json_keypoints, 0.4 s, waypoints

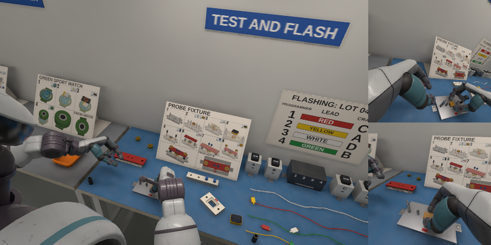R 566 -7 34, -4 47 -88, 99 16 4, 11, tips 24 36 153, 24 80 154, 9 55 83. L 535 171 130, 13 -78 -61, -98 -17 0, 8, tips 21 -38 154, 23 -78 155, 9 -54 93. Camera 50 -398 858, 72 37 -59, 49 -87 4
{"right": {"points": [570.5, -63.7, 139.6, 550.4, -9.5, 33.4, 580.6, -4.5, 34.6], "thumb": [24.1, 36.4, 152.6], "index": [23.5, 79.5, 154.4], "middle": [9.0, 55.2, 82.9]}, "left": {"points": [518.5, 264.7, 202.7, 521.1, 168.2, 130.1, 548.3, 173.0, 129.9], "thumb": [21.0, -38.2, 153.6], "index": [23.4, -78.1, 154.7], "middle": [8.6, -54.2, 92.7]}}

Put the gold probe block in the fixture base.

{"right": {"points": [570.5, -63.7, 137.6, 532.9, -12.3, 30.6, 598.1, -1.5, 33.4], "thumb": [19.6, 6.7, 152.4], "index": [21.5, 97.8, 155.1], "middle": [9.0, 54.5, 92.3]}, "left": {"points": [518.6, 264.7, 202.7, 521.5, 168.3, 130.1, 548.0, 172.9, 130.0], "thumb": [21.1, -38.3, 152.8], "middle": [8.5, -53.8, 92.2]}}
